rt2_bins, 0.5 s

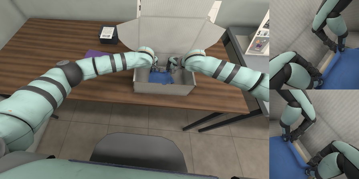R 555 -138 40, -2 11 -99, 95 30 1, 0, tips 13 32 105, 18 42 106, 3 44 106. L 554 -55 39, -3 -12 -99, -96 29 -1, 0, tips 13 -32 105, 18 -41 105, 3 -38 104. Base. Head 6 54. Camera 131 6 567, 47 6 -88, 10 -100 -1

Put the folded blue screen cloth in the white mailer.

0 131 127 129 134 114 128 172 125 93 142 130 160 138 128 149 133 131 127 129 123 112 127 175 125 162 142 130 96 138 127 106 133 128 128 128 128 128
